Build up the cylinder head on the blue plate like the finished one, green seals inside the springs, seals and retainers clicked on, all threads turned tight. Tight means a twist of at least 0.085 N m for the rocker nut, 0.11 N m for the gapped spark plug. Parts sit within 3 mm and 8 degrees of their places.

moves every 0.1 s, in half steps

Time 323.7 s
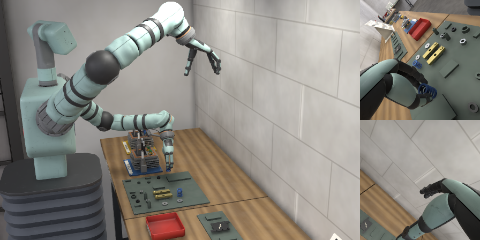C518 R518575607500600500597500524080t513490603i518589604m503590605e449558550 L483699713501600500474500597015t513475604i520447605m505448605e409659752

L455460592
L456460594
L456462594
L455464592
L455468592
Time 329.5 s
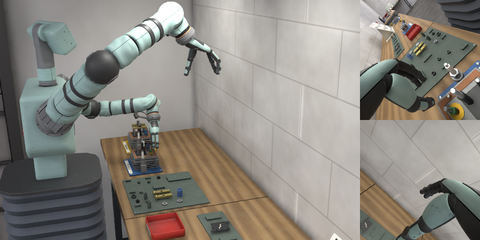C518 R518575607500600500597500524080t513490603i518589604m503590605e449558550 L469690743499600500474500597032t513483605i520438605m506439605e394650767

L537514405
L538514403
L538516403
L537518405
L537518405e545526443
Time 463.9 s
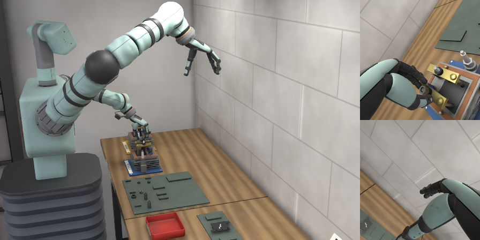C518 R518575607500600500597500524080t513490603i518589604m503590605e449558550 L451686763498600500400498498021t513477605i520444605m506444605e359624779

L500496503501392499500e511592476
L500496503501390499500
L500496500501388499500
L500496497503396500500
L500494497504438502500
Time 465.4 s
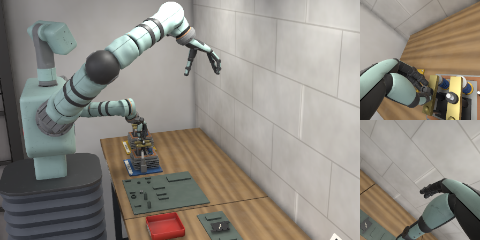C518 R518575607500600500597500524080t513490603i518589604m503590605e449558550 L452686764500600501458501409011t513473605i521449606m506449605e372649770

Lt500501500i499501500m500506500
Lt500496499i499503499m500502499
Lt501489497i499507498m499503498
Lt502482494i498509496m499505496
Lt501486495i499508497m499504497
L499496499500508500500t501486495i498508497m500504498
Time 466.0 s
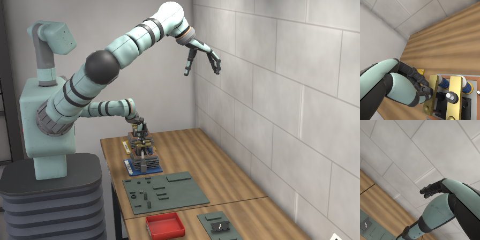C518 R518575607500600500597500524080t513490603i518589604m503590605e449558550 L452686764500600500457500410007t513471604i521451606m505453604e372649770

L499496501499546501500t501487496
L499496501500586500500i498509497
L497496500501606499500t502486495m500505498
L497498500499612499500t502484495i498510497m500506498
L499496499499608499500t502483494i497511496m500507497
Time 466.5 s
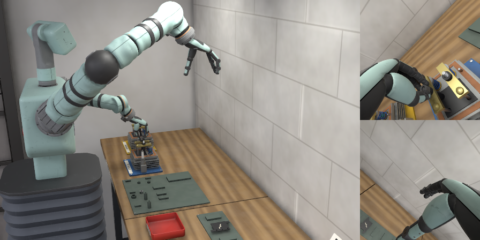C518 R518575607500600500597500524080t513490603i518589604m503590605e449558550 L451686764499600500404499473006t513470604i521451606m505452605e359632777

L497496497499602499500i497512496
L499496499500598500500m499508496e515448513
L500496500501594499500
L499496499501598499500
L499496499499606499500
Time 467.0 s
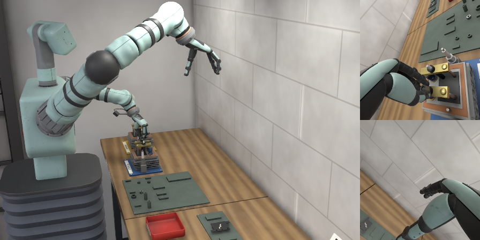C518 R518575607500600500597500524080t513490603i518589604m503590605e449558550 L451686764499600501422499562005t513469604i521451606m504453605e363623780

L500496497497610500500
L499496496499610499500
L499494496500610500500
L497494494501610501500
L496494496501610499500
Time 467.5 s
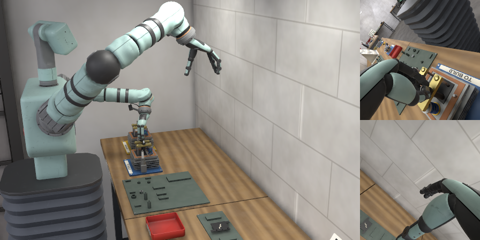C518 R518575608500600500597500524080t513490603i518589604m503590605e449558550 L452686764500600499515501599005t513470604i521452606m504453605e385632777

L496494496501610499500
L496494496503584500500t500491497i498505498m500504498
L496494498503540500500t500499500i500499500m500499500
Lt500501500
Lt500501500i500499500m500498500
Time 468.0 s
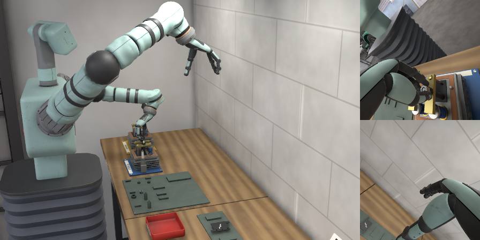C518 R518575607500600500597500524080t513490603i518589604m503590605e449558549 L452686764501600500560500580008t513472605i521450606m504452605e397631775

Lt500501500i500498500m500497500
Lt500502499i500497500m500497500
Lt500506499i500493499m501492500
Li499494499m501492500
Lt500503500i499496500m501495500
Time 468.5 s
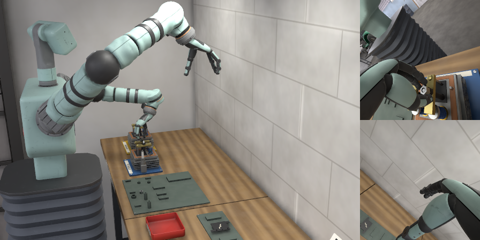C518 R518575607500600500597500524080t513490603i518589604m503590605e449558550 L452686764500600500560500580021t513478604i520444605m504443605e397631775

Lm501499500
L497498497500478500500
L497498497500438500500
L497496500500412500500
L497496500500404500500
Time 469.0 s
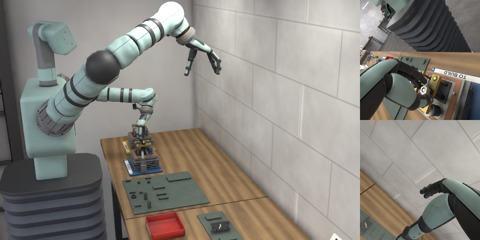C518 R518575607500600500597500524080t513490603i518589604m503590605e449558550 L452686764500600501515499599022t513478604i520443606m505443605e389632777

L497496500499404499500
L497496500499402499500
L499498499500402500500
L499498499500402500500
L499496499500402497500
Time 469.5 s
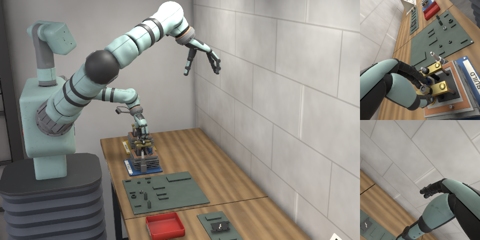C518 R518575607500600500597500524080t513490603i518589604m503590605e449558550 L451686764499600501430499571022t513478604i520443606m505443605e369627779

L499496499500404497500e450456503
L499496499499404499500
L499498496499408499500e479474501
L499498493499410499500
L499496496500406500500
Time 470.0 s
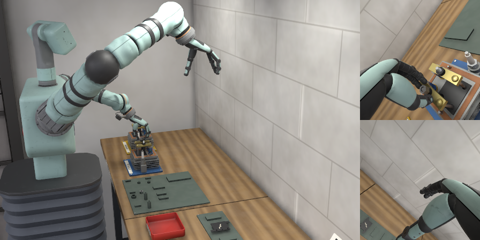C518 R518575607500600500597500524080t513490603i518589604m503590605e449558550 L451686764499600499400498490022t513478604i520443606m505443605e360620779

L500494500503420497500
L501494501502458496500
L499494501501488499500
L497496500
L499498499500500500500
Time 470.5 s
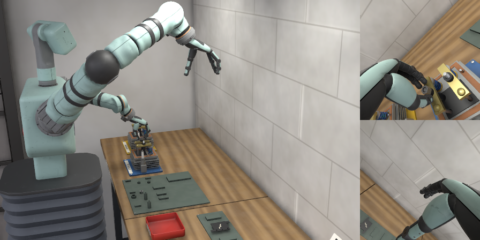C518 R518575607500600500597500524080t513490603i518589604m503590605e449558550 L452686764500600500407500463022t513478604i520443606m505443605e360628778

Lt500495500i500507499m500504500
hold
Li500506500m500505500
Li500504500m500505500
Lt500501500i500504500m500505500
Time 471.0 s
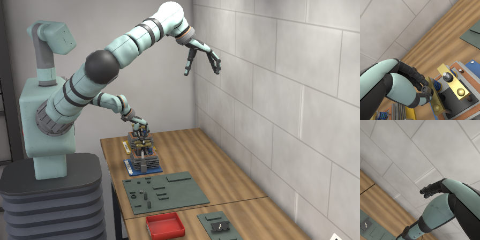C518 R518575607500600500597500524080t513490603i518589604m503590605e449558550 L452686764500600500407500463012t513474605i520450606m505449605e360628778

Li500503500m500505500
Li500501500m500505500
Lm500505500
Lt500496499i499503499m500501499
Lt501488497i498507498m500504497
Lt502481494i498510496m499507495
Lt502480493i498511496m499509495
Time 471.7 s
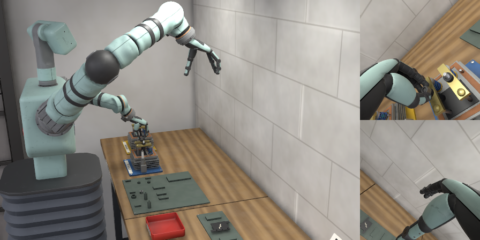C518 R518575607500600500597500524080t513490603i518589604m503590605e449558550 L452686764500600500407500463007t512472604i520452606m505454605e360628778

L497498497500518500500i498512495m499509495
L496498496500558503500
L496498496500586503500t503482493e504438513
L496498498500592500500
L496496498500590497500
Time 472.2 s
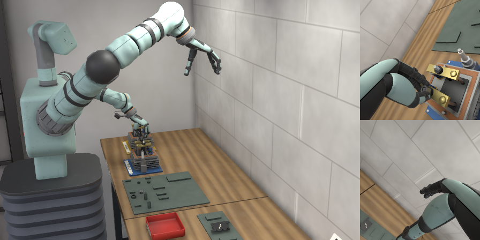C518 R518575607500600500597500524080t513490603i518589604m503590605e449558550 L452686764499600500403499526006t513471604i521451606m505454604e361617780

L496496498500592497500
L496496498500596500500i496514495m500508497
L497496497500598500500
L496496496500598500500t498485494i496515494
L495496494500596500500
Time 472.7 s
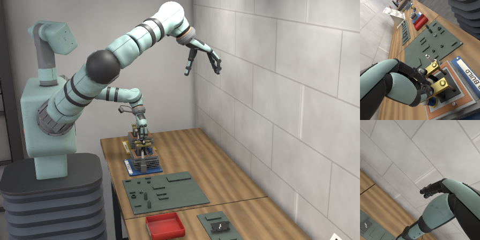C518 R519575608500600500597500524080t513490603i518589604m503590605e449558550 L452686765500600500461500592002t519469603i522451606m505457604e373627779

L495496494501580499500t496491497i497510496m500502498
L493494496501544499500t499499500i499501500m500499500
Lt498501500i499498500m500497501
Lt498501500i500498500m500496501
Lt497502500i499498500m500495501
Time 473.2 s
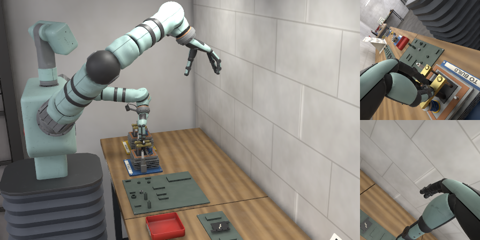C518 R518575607500600500597500524080t513490603i518589604m503590605e449558549 L452686764501600499489501599005t520471604i521448606m504458603e381630778

Lt498502500i500497500m500494501
Lt496507500i500492499m501486502
Lt495508500i499495499m501484502
L493496496t496505500i499497499m502483502
Lt497501501i499501500m501494501
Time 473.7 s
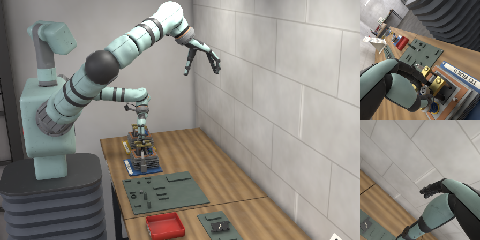C518 R518575607500600500597500524080t513490603i518589604m503590605e449558550 L451686764501600500489500599024t515479604i520443605m506441605e381630779

L500498500501484501500m500501501
L501498501501446501500m500504500
L500498500500416500500t499499500
L497496500499406499500
L496496498501404499500
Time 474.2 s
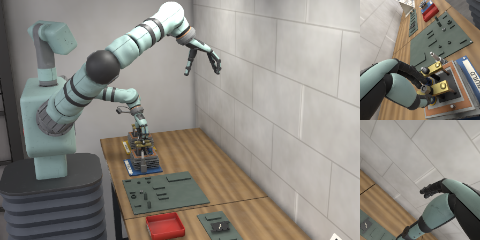C518 R518575607500600500597500524080t513490603i518589604m503590605e449558550 L452686765499600500432499573021t513478605i520444606m506444605e369626780

L496496498501404499500
L497496497500404497500
L499496493499410499500e477476499
L500496492499414499500e475526494
L499496499499408499500
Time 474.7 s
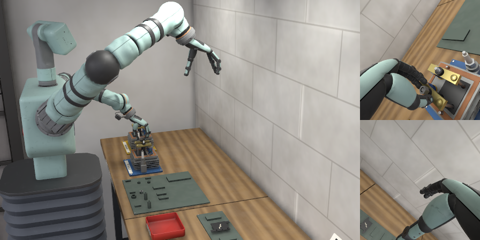C518 R518575607500600500597500524080t513490603i518589604m503590605e449558550 L451686764499600500400499495021t513477605i520444606m506444605e361619780

L500494503500412497500
L500494503503448497500
L499496501501482499500
hold
hold
Lt500497500i500504500m500503500
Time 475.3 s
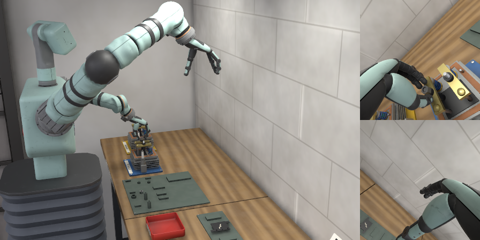C518 R518575607500600500597500524080t513490603i518589604m503590605e449558550 L452686764500600500407500463021t513477605i520444606m506444605e360627778

Lt500495500i500506500m500505500
Li500506500
Lt500495500i500506500m500505500
Lt500495500i500506500m500505500
Lt500501500i500501499m500505500
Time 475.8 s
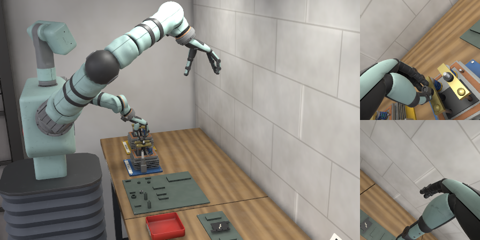C518 R518575607500600500597500524080t513490603i518589604m503590605e449558550 L452686764500600500407500463010t513473605i521450606m506450605e360627778

Lm500505500
Lt500496499i499505499m500501500
Lt501488497i498509498m499503498
L497496497t501482495i498512497m499506497
L497496497500510500500m499506496
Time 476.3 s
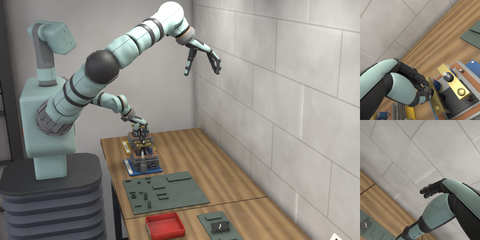C518 R518575607500600500597500524080t513490603i518589604m503590605e449558550 L452686764500600500407500463007t513472605i521451606m505454605e360627778

L497498497501546501500m500505497
L496500496501578501500i497512495e504444510
L497498497500588500500t501484494m500506497
L499498499500588500500t500482492i496514494m500508496e520474506
L500496497500590500500t498481492i496516494m500507497
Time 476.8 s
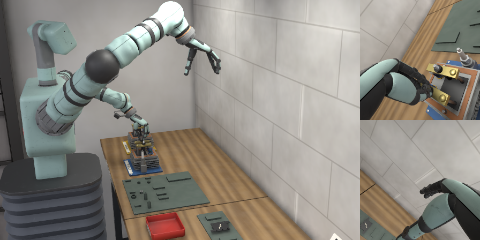C518 R518575608500600500597500524080t513490603i518589604m503590605e449558550 L451686765499600500404499527004t518469604i522450606m505456603e362616780

L499496496500594500500t495482492m500504498
L497496494499598499500t493485494i495516494m500501500
L496494493500598497500t491484493i493517493m500501500
L497494491501598499500t495482493i494514495m500503498
L497494491503594500500
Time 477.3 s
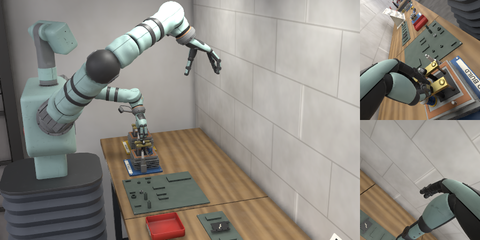C518 R518575608500600500597500524080t513490603i518589604m503590605e449558550 L452686765500600499462501592001t516467604i522449607m504460602e375628779

L496494490503562500500t499488495i497512496m500498500
L495494491t496500499i498503497m501490502
Lt495509501i498495499m501484504
Lt494510501i499494499m501482505
Lt495509500i498494499m501481505
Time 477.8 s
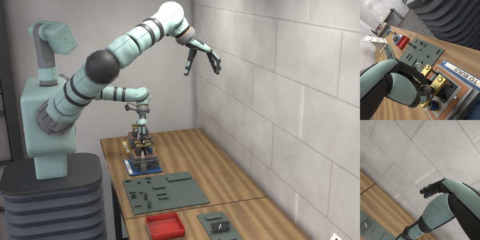C518 R518575607500600500597500524080t513490603i518589604m503590605e449558549 L452685764501600500488500599011t514474605i521446606m504454601e381629779

L493502496501502501500t498505500i499497500m502483505
Lt500501500i499499500m501495501
L500498500500500500500m500502500
Li500501500
Lm500503500
